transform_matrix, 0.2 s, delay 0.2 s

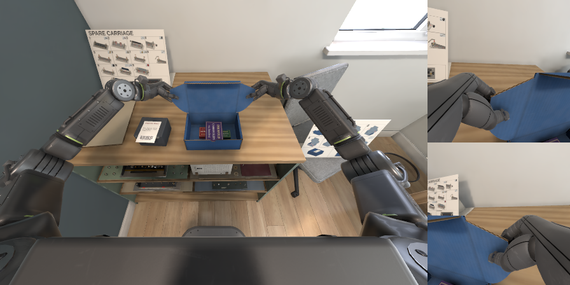R 632 -145 966, 0 78 -62, 100 1 1, 0, tips 14 35 104, 18 45 105, 4 43 105, -11 41 102, -23 41 92. L 628 155 964, 1 -79 -62, -100 -2 0, 0, tips 14 -34 104, 17 -44 105, 5 -43 105, -11 -41 102, -23 -40 92. Base. Head 0 54. Camera 127 0 1339, 58 0 -82, 0 -100 0
right matrix: -0.013 1.000 -0.005 0.632 0.621 0.012 0.784 -0.145 0.784 0.008 -0.621 0.966; gripper: 0.000; thumb: 0.014 0.035 0.104; index: 0.018 0.045 0.105; middle: 0.004 0.043 0.105; ring: -0.011 0.041 0.102; little: -0.023 0.041 0.092
left matrix: 0.010 -1.000 0.012 0.628 -0.616 -0.016 -0.788 0.155 0.788 0.000 -0.616 0.964; gripper: 0.000; thumb: 0.014 -0.034 0.104; index: 0.017 -0.044 0.105; middle: 0.005 -0.043 0.105; ring: -0.011 -0.041 0.102; little: -0.023 -0.040 0.092
base: 0.000 0.000 0.000
head: -0.001 0.950

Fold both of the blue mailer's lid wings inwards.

right matrix: 0.142 0.967 0.210 0.619 0.576 -0.253 0.777 -0.144 0.805 0.011 -0.593 0.966; thumb: 0.018 0.071 0.080; index: 0.016 0.024 0.093; middle: 0.004 0.031 0.098; ring: -0.009 0.034 0.099; little: -0.024 0.040 0.092
left matrix: 0.163 -0.960 0.226 0.616 -0.566 -0.279 -0.776 0.153 0.808 -0.001 -0.589 0.964; thumb: 0.019 -0.071 0.079; index: 0.016 -0.024 0.094; middle: 0.004 -0.030 0.098; ring: -0.009 -0.036 0.100; little: -0.023 -0.041 0.092
head: -0.001 0.949
